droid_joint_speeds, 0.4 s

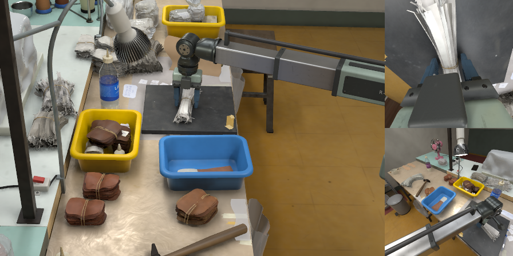R joints -23 90 167 178 0 -90 -104, 830 327 33, 0 0 -100, 80 60 0, 57. Camera -473 1673 1158, 57 -61 -55, -71 -70 3

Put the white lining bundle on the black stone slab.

[0.00, 0.05, 0.000, 0.000, 0.00, -0.05, 0.00, 0.36]
